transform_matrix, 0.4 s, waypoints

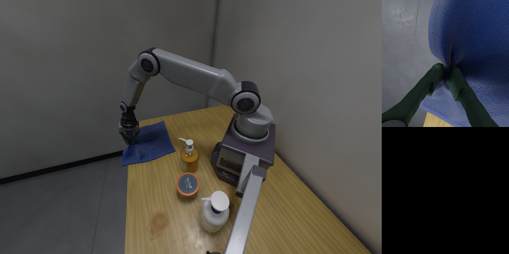R 523 144 784, 18 18 -97, -68 -69 -25, 7. Camera 38 387 1301, 33 -65 -69, -89 -46 0
matrix: 0.710 -0.682 0.175 0.523 -0.704 -0.687 0.181 0.144 -0.003 -0.252 -0.968 0.784; gripper: 0.007

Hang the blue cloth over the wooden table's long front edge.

matrix: 0.707 -0.677 0.202 0.560 -0.707 -0.676 0.210 0.181 -0.006 -0.291 -0.957 0.749; gripper: 0.008
